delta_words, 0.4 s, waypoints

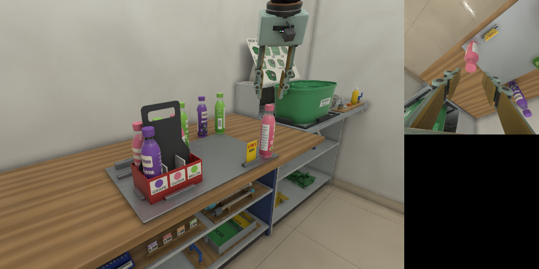R 230 123 734, 4 94 35, -99 -1 14, 56. Camera 383, -1 35 94, 100 3 0

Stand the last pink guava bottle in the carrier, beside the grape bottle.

R right 4 down 51 away 1 tipaway 1 cw 1
